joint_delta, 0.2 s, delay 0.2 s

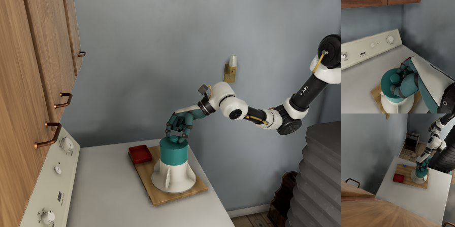R joints -3 28 122 6 -71 82, 475 -342 190, 50 35 -79, 58 -82 0, 26, tips 15 19 124, 15 75 125, 6 44 74, -10 41 66, -22 39 60. Torso joints 459. Base. Camera 693 428 634, -23 -88 -40, -97 26 0

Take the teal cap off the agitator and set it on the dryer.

R505485491491504490501t500500500m500500499r500500500l501500499 B500500500
